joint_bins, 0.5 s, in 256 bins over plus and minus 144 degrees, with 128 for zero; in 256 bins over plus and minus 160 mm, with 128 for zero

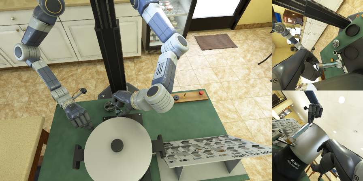R joints 62 45 -110 80 36 20 -1, 568 -82 186, 68 41 -61, 39 50 77, 30, tips 15 15 124, 15 78 125, 7 44 74, -10 40 66, -21 39 59. L joints 20 70 -63 48 106 -101 -143, 542 58 275, 21 -53 -82, 93 36 0, 10, tips 15 -29 124, 15 -64 125, 6 -44 63, -10 -43 56, -22 -42 51. Torso joints 650. Base. Camera 830 113 807, -59 4 -81, 10 100 -2

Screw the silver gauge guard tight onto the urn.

128 128 128 128 128 128 128 80 128 128 128 128 128 128 128 128 128 128 128 128 128 128 128 128 128 128 128 128 128 128 42 128 133 129 128 121 129 128 128 131 128 130 130 128 128 128 128 128 128 128
